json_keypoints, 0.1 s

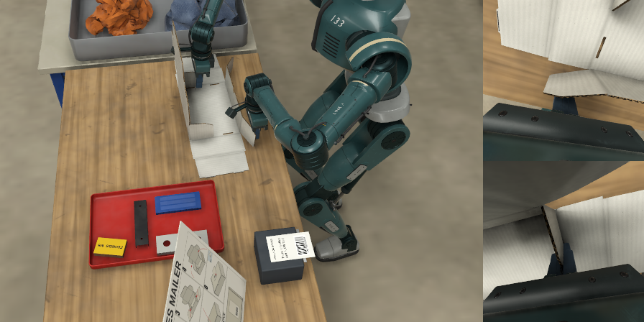R 503 -153 816, 12 0 -99, 2 -100 0, 2. L 360 130 827, 0 0 -100, 3 -100 0, 0. Base. Camera 626 1286 2112, -12 -63 -77, -98 18 0
{"right": {"points": [489.2, -153.4, 935.2, 502.8, -141.6, 816.0, 503.2, -164.0, 816.0]}, "left": {"points": [360.7, 129.5, 947.0, 360.8, 119.6, 827.0, 360.2, 139.6, 827.0]}, "base": [0.0, 0.0, 0.000]}

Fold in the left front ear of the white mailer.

{"right": {"points": [491.8, -154.8, 924.8, 502.0, -144.3, 805.3, 502.2, -164.3, 805.2]}, "left": {"points": [408.4, 140.2, 945.5, 408.5, 129.6, 825.6, 407.9, 150.6, 825.5]}, "base": [0.0, 0.1, 0.000]}
